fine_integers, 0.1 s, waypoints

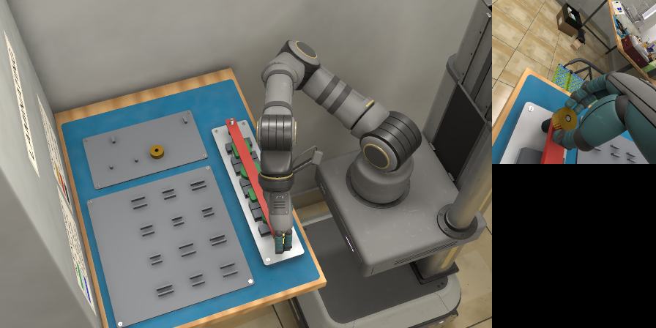R 366 145 884, -1 0 -100, 33 95 0, 31, tips 12 17 105, 20 60 105, 5 61 105. Base. Camera 614 655 1980, -18 -52 -83, -94 33 0
36622,14545,88429,-5172,-30940,61,3082,1206,1734,10462,1970,6048,10491,520,6102,10509,0,0,0

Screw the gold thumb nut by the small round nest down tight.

36664,14553,88334,8148,-30312,43,2960,1130,1801,10451,2065,6019,10484,517,6109,10505,52,-19,4
